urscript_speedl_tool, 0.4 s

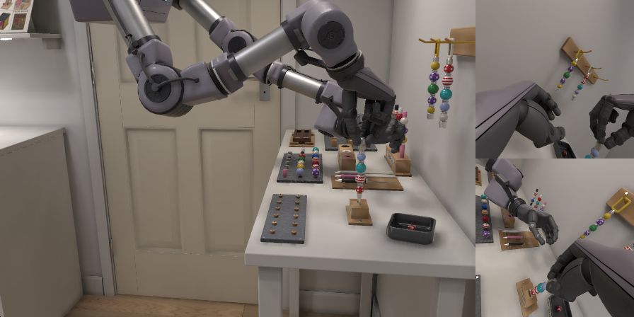R 228 178 820, -1 100 0, 88 1 48, 3, tips 14 36 124, 21 53 125, 5 56 125, -11 40 59, -27 38 53. L 296 196 917, -17 19 -97, -93 29 22, 21, tips 15 -29 125, 22 -65 126, 5 -65 125, -12 -65 122, -32 -65 109. Base. Camera 338, -1 25 97, 100 2 0

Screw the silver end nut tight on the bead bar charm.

speedl(in_tool([-0.001, 0.002, 0.000, 0.00, 0.01, 2.09]), a=5) # right
rq_move(255) # right
set_thumb([0.000, 0.001, -0.003]) # right
set_index([0.000, -0.003, 0.000]) # right
set_middle([0.000, -0.003, -0.002]) # right
set_ring([0.000, 0.002, -0.003]) # right
set_little([0.000, 0.001, -0.003]) # right
speedl(in_tool([0.000, 0.000, 0.000, 0.00, 0.00, 0.00]), a=5) # left
rq_move(201) # left
set_thumb([0.000, 0.000, 0.000]) # left
set_index([0.000, 0.000, 0.000]) # left
set_middle([0.000, 0.000, 0.000]) # left
set_ring([0.000, 0.000, 0.000]) # left
set_little([0.000, 0.000, 0.000]) # left
set_base([0.000, 0.000, 0.000])
